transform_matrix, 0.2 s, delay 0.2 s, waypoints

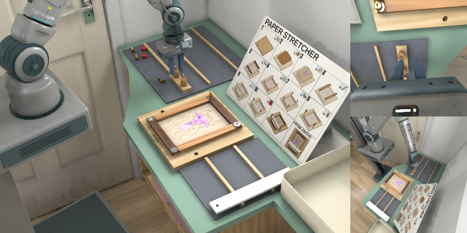R 539 -51 94, 0 0 -100, -99 13 0, 24. Base. Camera -226 -1227 1065, 41 65 -64, 81 -58 -7
matrix: -0.130 -0.992 0.002 0.539 -0.992 0.130 0.000 -0.051 0.000 -0.002 -1.000 0.094; gripper: 0.024
base: 0.000 0.000 0.000

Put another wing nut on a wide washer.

matrix: 0.377 -0.926 -0.006 0.521 -0.926 -0.377 -0.004 0.024 0.001 0.007 -1.000 0.056
base: 0.000 0.000 -0.001
